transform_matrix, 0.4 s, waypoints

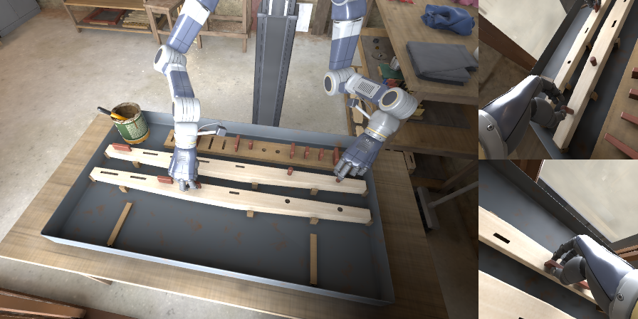R 602 -181 82, -4 1 -100, 100 0 -4, 6, tips 15 35 124, 25 56 125, 0 56 125, -11 43 56, -22 42 51. L 497 277 114, 5 -2 -100, -82 57 -5, 18, tips 15 -30 124, 24 -62 125, 6 -64 125, -10 -42 56, -22 -42 51. Base. Camera 966 37 744, -58 -11 -80, -18 98 -1
right matrix: 0.003 0.999 -0.041 0.602 1.000 -0.002 0.012 -0.181 0.012 -0.041 -0.999 0.082; gripper: 0.006; thumb: 0.015 0.035 0.124; index: 0.025 0.056 0.125; middle: 0.000 0.056 0.125; ring: -0.011 0.043 0.056; little: -0.022 0.042 0.051
left matrix: -0.572 -0.819 0.053 0.497 -0.820 0.572 -0.018 0.277 -0.016 -0.053 -0.998 0.114; gripper: 0.018; thumb: 0.015 -0.030 0.124; index: 0.024 -0.062 0.125; middle: 0.006 -0.064 0.125; ring: -0.010 -0.042 0.056; little: -0.022 -0.042 0.051
base: 0.000 0.000 0.000

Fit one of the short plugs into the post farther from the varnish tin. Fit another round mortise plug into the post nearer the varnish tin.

right matrix: 0.004 0.999 -0.048 0.600 1.000 -0.004 0.010 -0.181 0.010 -0.048 -0.999 0.070; gripper: 0.000; thumb: 0.020 0.068 0.108; index: 0.020 0.039 0.118; middle: 0.005 0.041 0.118; ring: -0.010 0.043 0.056; little: -0.022 0.042 0.050
left matrix: -0.573 -0.818 0.051 0.510 -0.820 0.572 -0.017 0.268 -0.015 -0.052 -0.999 0.111; gripper: 0.022; thumb: 0.015 -0.029 0.124; index: 0.024 -0.065 0.125; middle: 0.006 -0.065 0.125; ring: -0.010 -0.041 0.062; little: -0.022 -0.040 0.056
